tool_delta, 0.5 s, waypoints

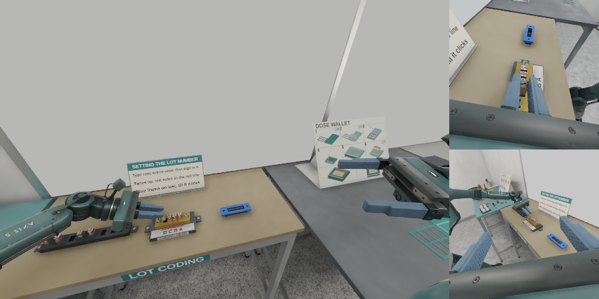R 262 214 246, -96 15 22, 22 -3 97, 110. L -215 442 362, 86 43 26, 24 10 -97, 13. Base. Camera 521, 0 49 87, 100 0 0

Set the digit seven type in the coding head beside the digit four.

L491501507500500500487 B500500500
